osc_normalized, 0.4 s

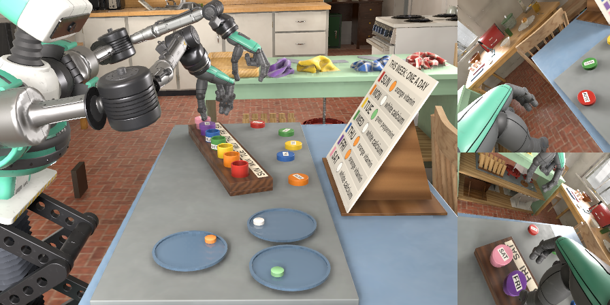R 497 170 95, 0 0 -100, 67 74 0, 55, tips 14 11 124, 24 81 125, 6 81 125, -10 41 62, -22 40 55. L 587 423 135, -1 0 -100, -100 8 1, 55, tips 15 -12 124, 24 -82 125, 6 -82 125, -10 -40 66, -22 -39 59. Base. Camera 593 -1100 434, -5 94 -33, 100 4 -3

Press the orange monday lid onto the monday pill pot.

[0.336, -0.485, 0.010, -0.004, -0.002, -0.232, -0.15, 0.000, 0.000, 0.000, 0.000, 0.000, 0.000, 0.000, 0.000, 0.000, 0.001, 0.000, 0.006, -0.001, 0.001, 0.013, 0.000, 0.000, 0.000, 0.000, 0.000, 0.000, -0.14, 0.000, 0.000, 0.000, 0.000, 0.000, 0.000, 0.000, 0.000, 0.000, 0.000, 0.000, 0.000, 0.000, 0.000, 0.000, 0.000, 0.000, 0.000]
